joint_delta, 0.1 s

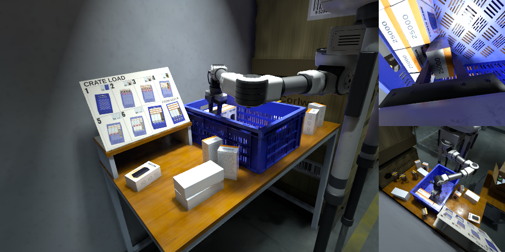R joints -80 92 87 114 92 85 55, 688 180 964, 14 1 -99, -99 -2 -14, 47. Torso joints 675. Base. Camera -55 861 1327, 76 -53 -39, -60 -80 -9

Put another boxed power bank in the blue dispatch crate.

R511498504490504497499494 B500500500
